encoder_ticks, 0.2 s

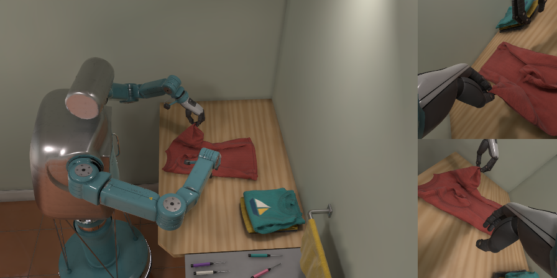R joints 90 30 -88 92 83 -50 -3, 542 -31 882, 0 1 -100, 43 90 1, 34, tips 15 22 125, 21 71 125, 4 71 125. L joints 35 43 -17 122 45 -87 17, 500 256 891, 1 0 -100, -95 33 -1, 0, tips 15 -42 122, 21 -55 125, 4 -52 123. Torso joints 245. Base. Camera 357 -1167 2220, 10 70 -71, 99 -13 2
3077,2387,1043,3096,2995,1482,2013,34,15,22,125,21,71,125,4,71,125,2446,2539,1858,3438,2564,1054,2246,0,15,-42,122,21,-55,125,4,-52,123,245,0,0,2048

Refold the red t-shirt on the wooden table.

3077,2387,1043,3096,2995,1482,2013,34,15,23,125,21,71,125,4,71,125,2461,2533,1852,3444,2575,1038,2248,0,17,-55,117,20,-43,121,4,-51,123,244,0,0,2048
